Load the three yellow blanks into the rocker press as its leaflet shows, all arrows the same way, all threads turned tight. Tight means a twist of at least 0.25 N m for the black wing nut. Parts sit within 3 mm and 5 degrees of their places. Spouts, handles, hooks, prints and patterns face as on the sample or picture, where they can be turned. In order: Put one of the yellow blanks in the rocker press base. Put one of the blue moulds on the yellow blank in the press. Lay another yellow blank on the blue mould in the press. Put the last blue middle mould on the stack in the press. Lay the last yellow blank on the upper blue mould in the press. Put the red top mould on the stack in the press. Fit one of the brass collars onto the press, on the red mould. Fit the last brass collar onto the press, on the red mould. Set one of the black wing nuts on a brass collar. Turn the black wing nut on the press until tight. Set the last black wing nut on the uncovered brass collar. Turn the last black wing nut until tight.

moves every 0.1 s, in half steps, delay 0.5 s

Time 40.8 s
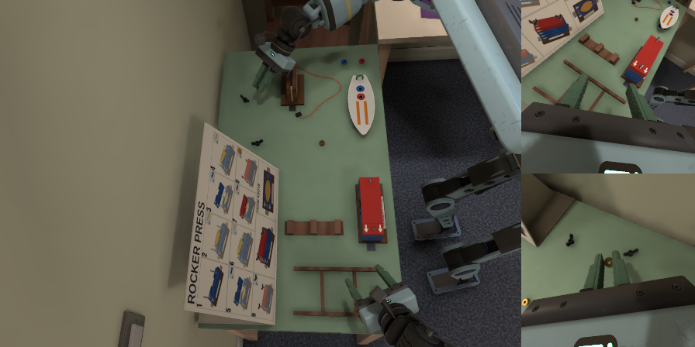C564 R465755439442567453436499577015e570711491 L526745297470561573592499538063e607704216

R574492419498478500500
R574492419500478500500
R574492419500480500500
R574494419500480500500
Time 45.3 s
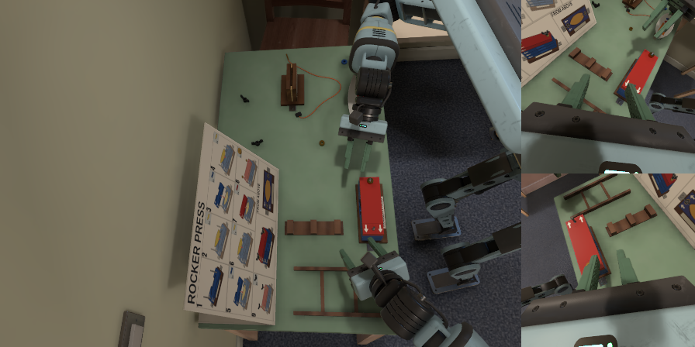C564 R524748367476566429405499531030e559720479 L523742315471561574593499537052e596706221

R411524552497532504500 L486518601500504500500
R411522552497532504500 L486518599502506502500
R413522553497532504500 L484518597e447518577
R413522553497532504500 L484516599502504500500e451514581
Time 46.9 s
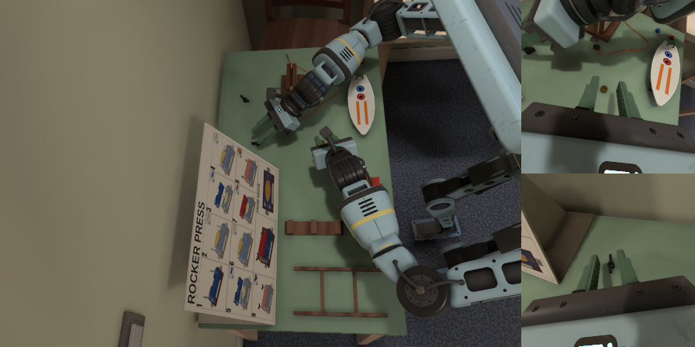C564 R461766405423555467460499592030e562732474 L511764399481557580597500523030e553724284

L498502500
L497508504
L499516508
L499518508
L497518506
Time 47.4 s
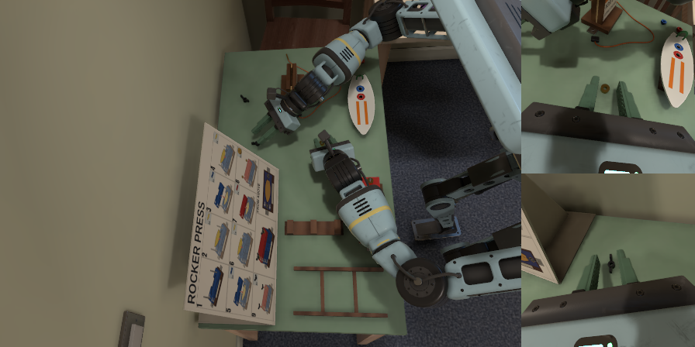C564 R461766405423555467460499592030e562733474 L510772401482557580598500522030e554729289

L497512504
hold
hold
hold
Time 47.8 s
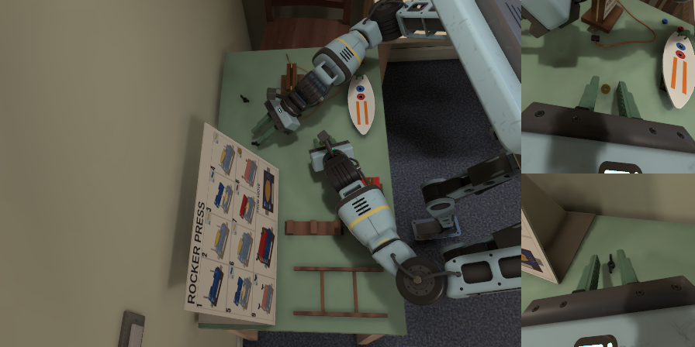C564 R461766405423555467460499592030e562733474 L510774402482557580598500522030e555730290

L500500500500500500470
hold
hold
hold
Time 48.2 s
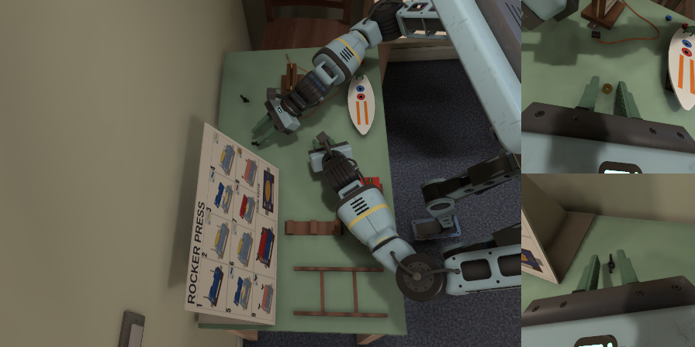C564 R461766405423555467460499592030e562733474 L510776403482557580598500522030e555731292

hold
hold
L502482498
L503452494
L508430475500498500500e484458459
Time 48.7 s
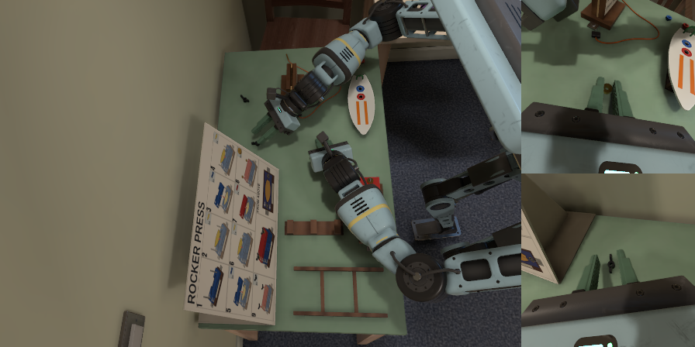C564 R461766405423555467460499592030e562733474 L510776403482557580598500522014e555731292

L518422450500496500500
L526434425500494500500
L533454410500492500500
L536472400500492498500
L537484399500492498500
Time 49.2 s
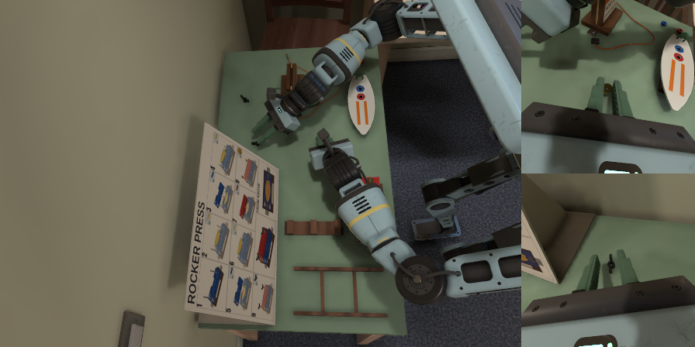C564 R461766405423555467460499592030e562733474 L510769402482557580598500522014e554729290

L537490397500492500500e548494400
L539492397500492500500e556488402
L539490397500492500500e564486403
L539490397500492498500e569482410
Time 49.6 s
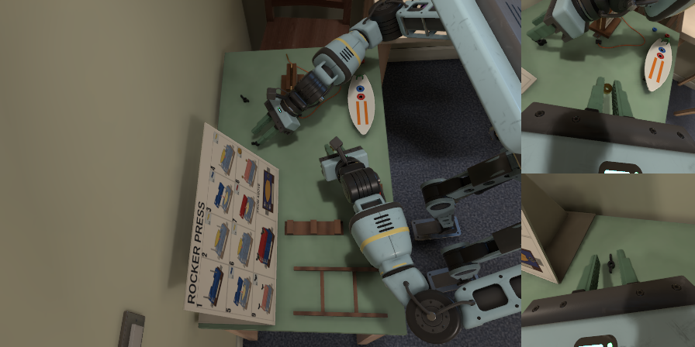C564 R461766405423555467460499591030e562732474 L516757385477557579596500528014e555722272

L537492397500492498500e577476413
L537490397500492500500e582468420
L536496402500492500500e584470428
Re497494504 L532506412500492500500e583474440
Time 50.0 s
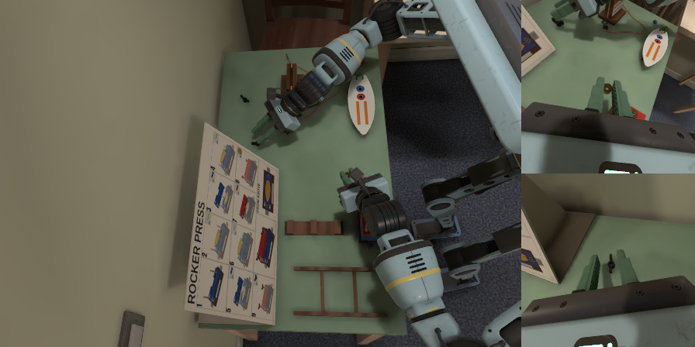C564 R461766405423555467460499591030e562732474 L524754362472557578594500534014e565721251

L522510439500494500500
L508506473
L501502496
hold
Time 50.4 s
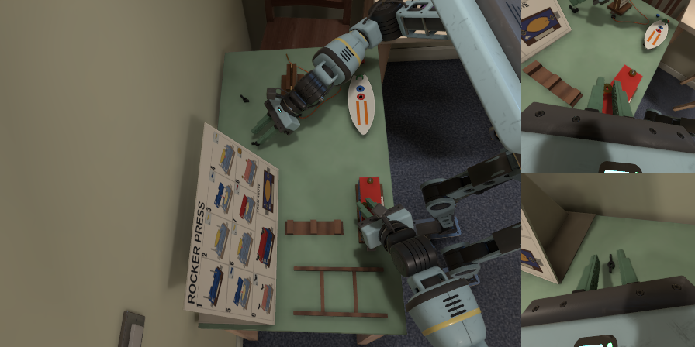C564 R461766405423555467460499591030e562732474 L532752340467557576592500540014e582715232

L500500500
R500502498 L500502500
R498508498 L500504500
R496510499 L500506500
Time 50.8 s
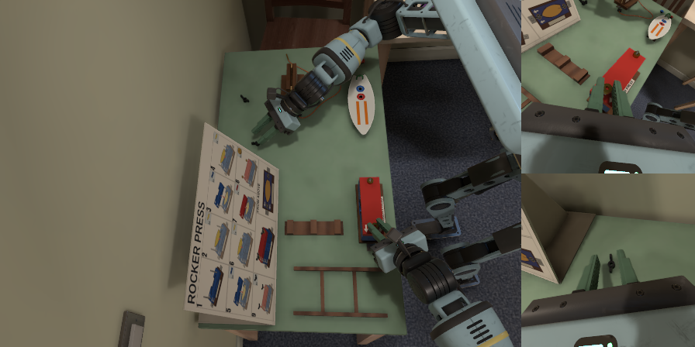C564 R461766405423555467460499592030e561732474 L536753330464556574590500543014e594712223

R496510499 L500508500
R498510498498500500500 L500508500
R498512498 L500506500
R498512500 L500506500
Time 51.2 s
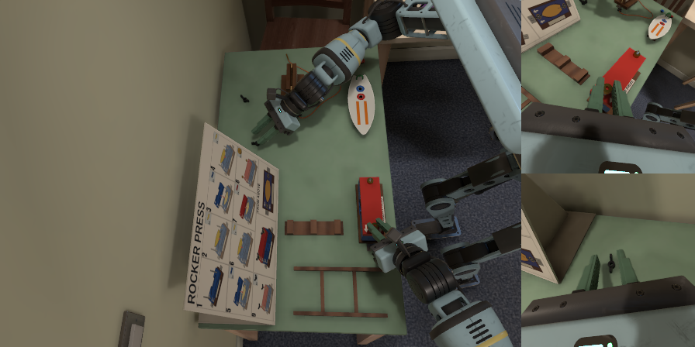C564 R461767405423555467460499592030e561732474 L536753330464557574590500543014e594712223

R498512500 L500508500
R498510500 L500508500
R496512497500498498500 L500508500
R496512497 L500508500
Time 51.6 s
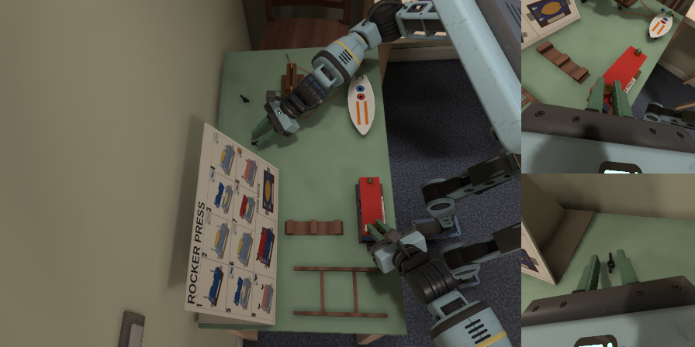C564 R460769405423555466460500592030e561733473 L536755330464557574590500543014e594712223

R498508500500500500500 L500508500
L500508500
L500510500
hold
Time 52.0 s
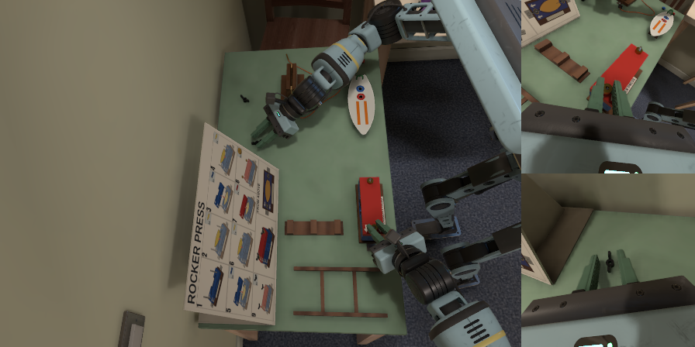C564 R459771405424555466459500591030e561734472 L536756330465557574590500543014e594713223

hold
hold
R500500500500500500470 L500500500500500498515
hold
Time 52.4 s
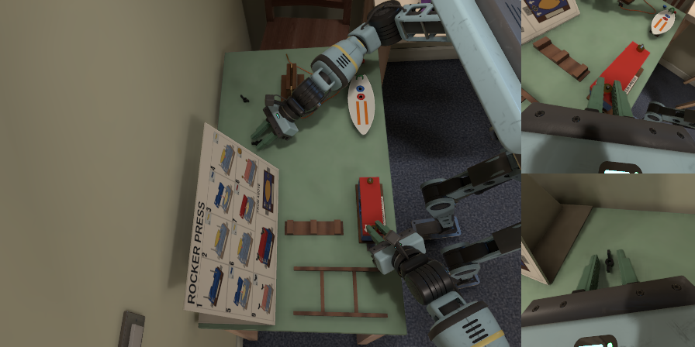C564 R459773405424555466459500591030e561734472 L536758330464557574590500543014e594714223

hold
hold
hold
hold
R500482498 L495484495
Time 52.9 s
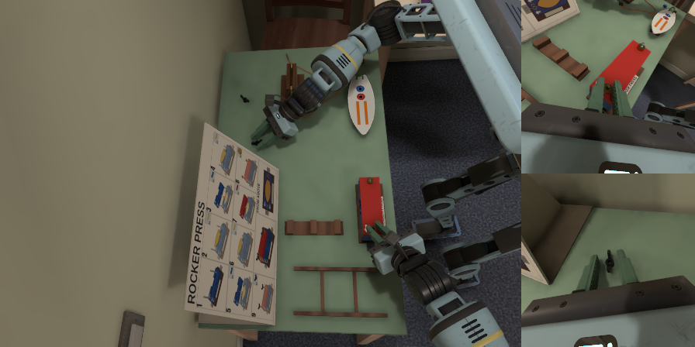C564 R459773405424555466459500591029e561734472 L536759330465557574590499543017e594714224

R505452495 L488458484
R520430479500492500500 L475444468
R541428456500478500500 L460452449498500500500
R559442435500470500500e495464519 L448468435496500499500
R571460422500466500500 L440478430496500499500
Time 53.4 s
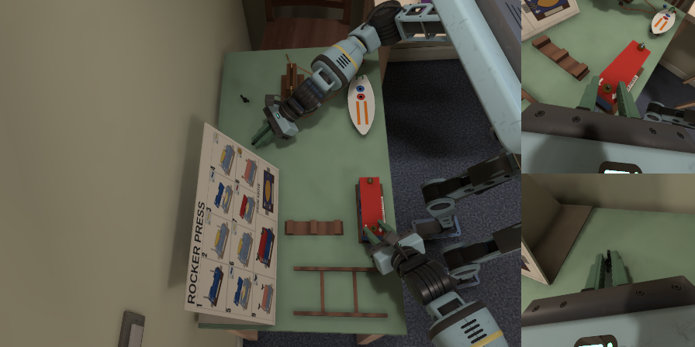C564 R459773405424555466459500591012e561734472 L536759330465557574590499543029e594714224

R578476417500464498500 L441486428496500497500
R580486418500464498500 L441492428496500497500
R580490416498466500500 L442494430
R580492416498466500500 L449494439496500499500e491496503
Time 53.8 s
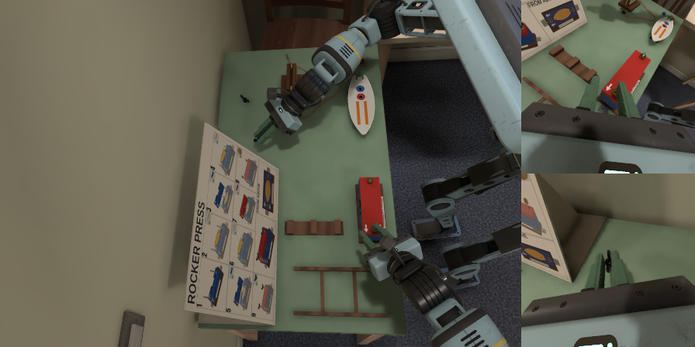C564 R464760400427555461453500588012e560730475 L531749323465557574590499543029e596708221

R582492416500466500500 L465494456e489490502
R582490416500466500500e477498478 L483498481e494494501
R582490418500466500500
R584488418500464500500 L500500500
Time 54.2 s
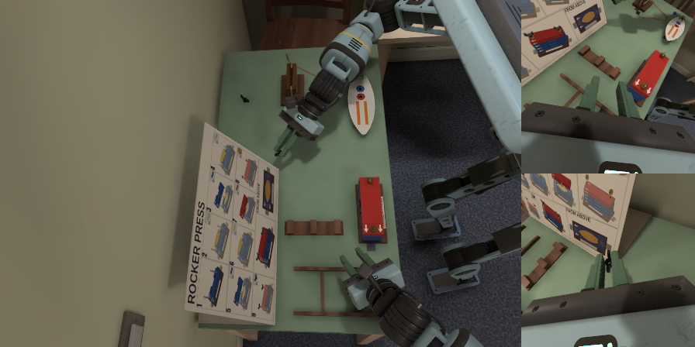C564 R480754382439556443432499573012e559726476 L518746307466560572590499543029e597705220

R584492420500464498500
R582490418500466498500
R582490420500466500500e470504449
R584492420500466500500e468502444
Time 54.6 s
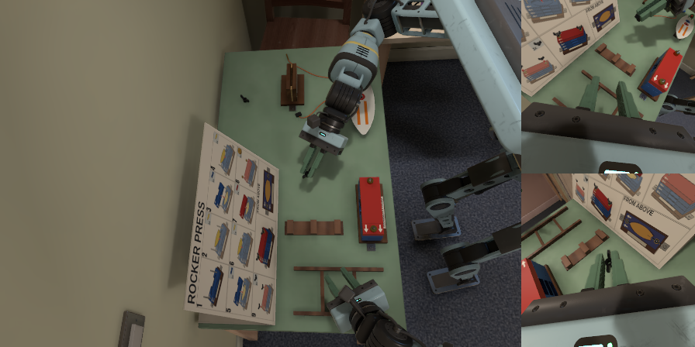C564 R498752364455556430416499554012e556727472 L510745297466561571590500543029e596704221

R581498426500466500500e471504443
R571506434500466500500e474506445
R550508453498474500500e484502461
R524504478498486500500e493500481
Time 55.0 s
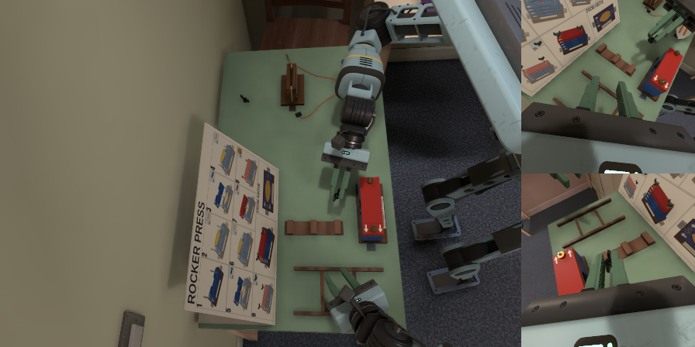C564 R516750346475556421405500530012e550729463 L510745297466561571590500543029e596704221

hold
hold
hold
R498504502
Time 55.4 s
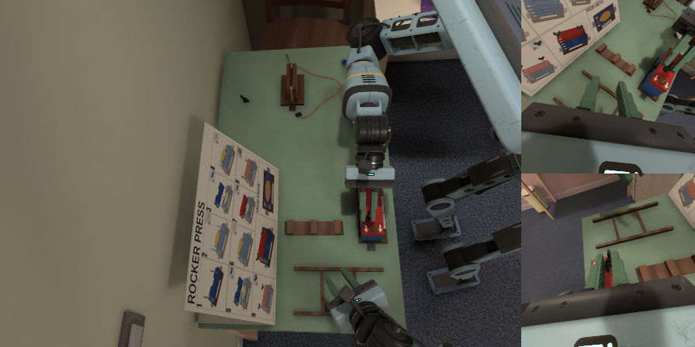C564 R533750330496557418400499504012e544730451 L510745297466561571590500543029e596704221

R498510502
R498512500
R498510500
R500508500
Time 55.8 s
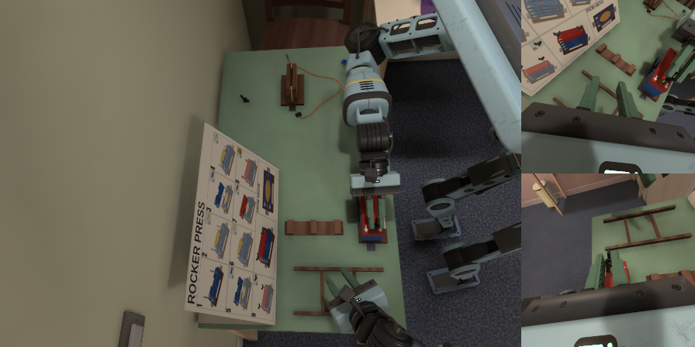C564 R536751327501556417400499498012e543730449 L510745297466561571590500543029e596704221

R500506500
R500506500
hold
hold
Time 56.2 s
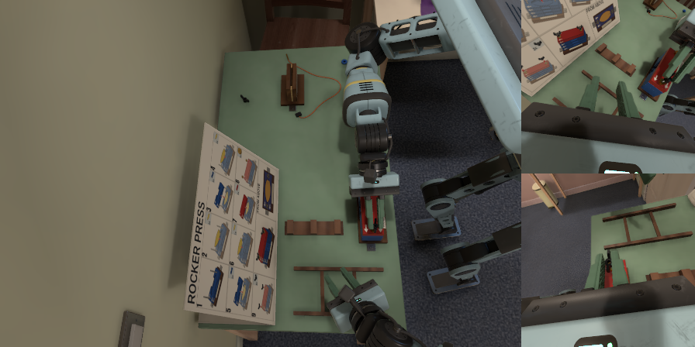C564 R536752327501556417400499498012e543730449 L510745297466561571590500543029e596704221

R500498498500500500539
hold
hold
hold
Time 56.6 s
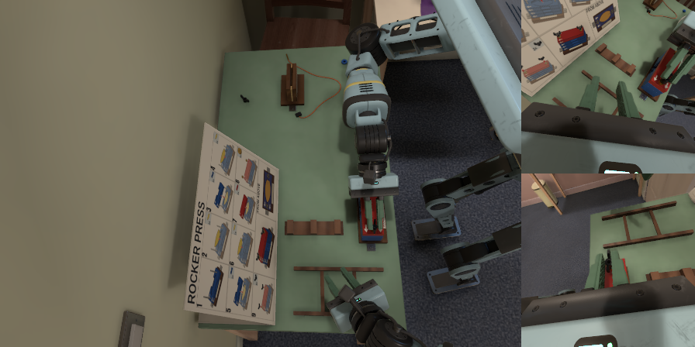C564 R536754327501556417400499498012e544731449 L510745298466561571590500543029e596704221

hold
hold
R507500509
R516498527500502502500
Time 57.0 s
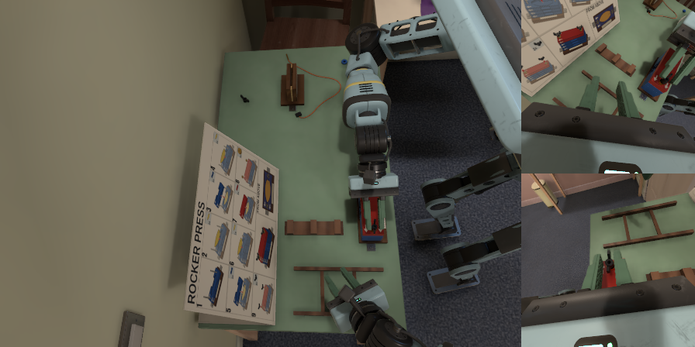C564 R536754327501556417400499498026e544731449 L510745297466561571590500543029e596704221

R535498534506496501500
R559500526516484501500
R558502505526476502500
R537502482528474502500
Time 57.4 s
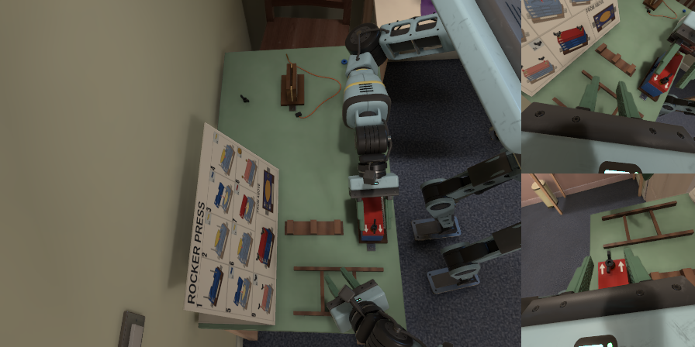C564 R536754327501556417400499498051e544731449 L510745297466561571590500543029e596704221

R515504470528474504500
R509506467527474506500
R493506468529472507500
R461502476527474508500
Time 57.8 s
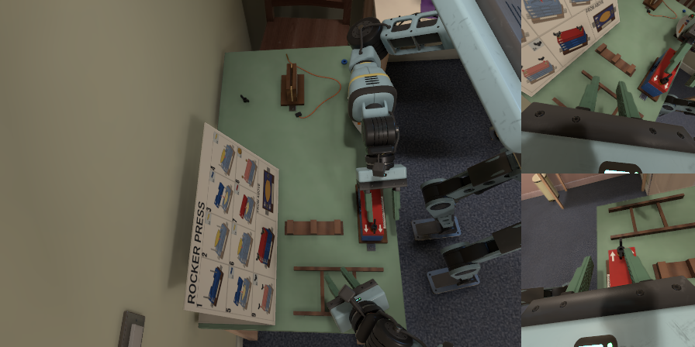C564 R543753333504560420400499494052e545730453 L510745298466561571590500543029e596704221

R448500496525474510500
R460500524524474512500
R469502544524474512500
R469504552524476514500
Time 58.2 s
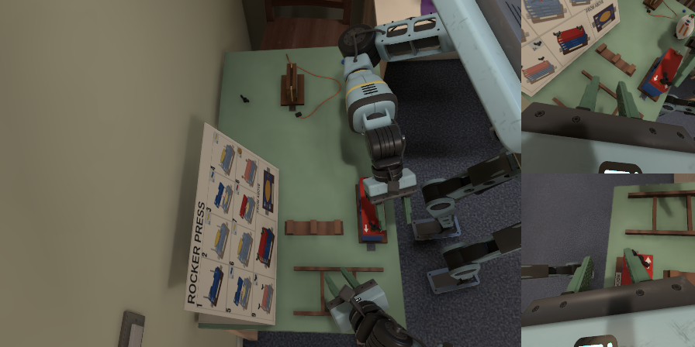C564 R549754328515576437403498475051e536723439 L510745298466561571590500543029e596704221

R485504554524476516500e491462503
R520502550524476516500e492462499
R542502531521476518500
R541504498521474518500
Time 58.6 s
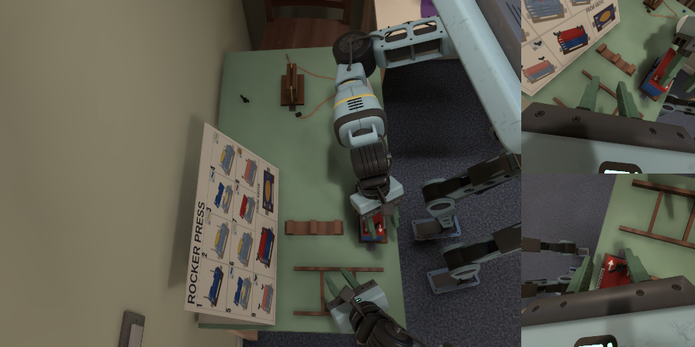C564 R541754327520588457410499456051e531714427 L510745297466561571590500543029e596704221

R532504475521474518500
R531504469519474519500
R514502464516474517500
R481500456510474512500
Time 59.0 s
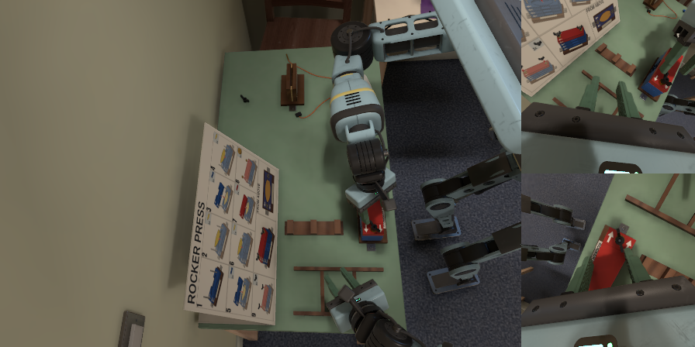C564 R539755338516596477420499440052e530706428 L510745298466561571590500543029e596704221

R459500467505474507500
R452500496499474504500
R450500520498474502500
R449500526500474500500
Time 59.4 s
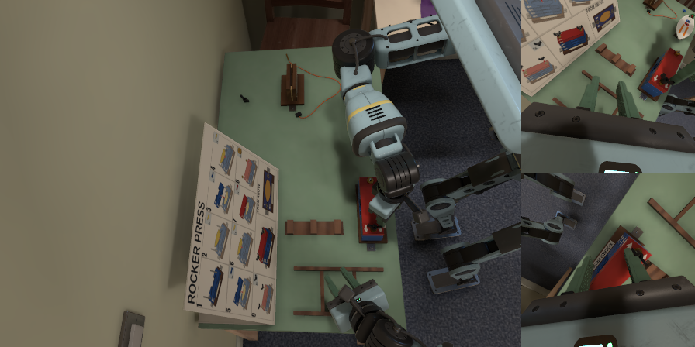C564 R547756336505600494433499425051e529700414 L510745297466561571590500543029e596704221

R464500535500476500500
R492500551500476500500
R517500547500474500500
R531500521500474500500
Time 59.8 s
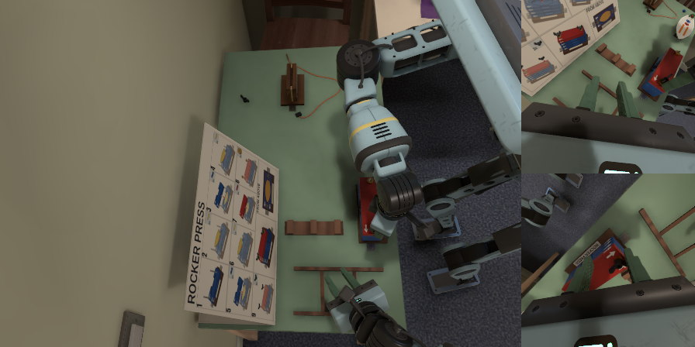C564 R540756330499600500449499414051e530698406 L510745297466561571590500543029e596704221

R541502498500474500500
R544502491500474500500
R534500479500474500500
R509500455502476500500
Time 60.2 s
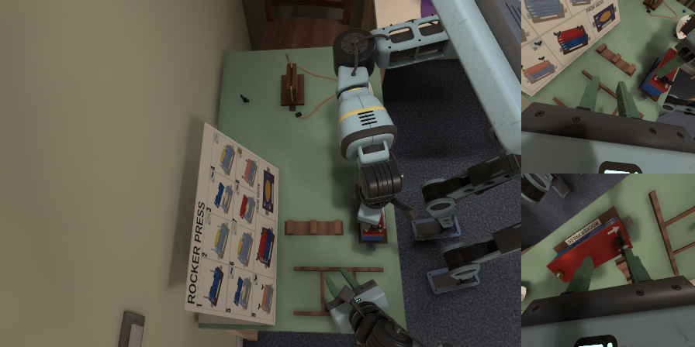C564 R533756338499600499467499406052e529697415 L510745297466561571590500543029e596704221

R484500449500476500500
R462500470500474500500
R447500489500474500500
R442500495500474500500
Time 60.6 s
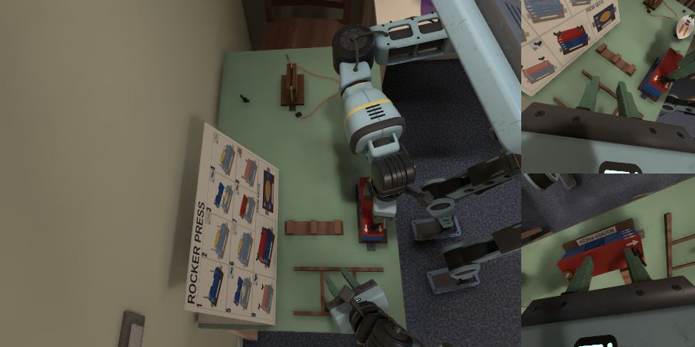C564 R541756340499600499486499401051e529698416 L510745297466561571590500543029e596704221

R450500508500474500500
R466500537500474500500
R486500548500476502500
R514500537500476502500
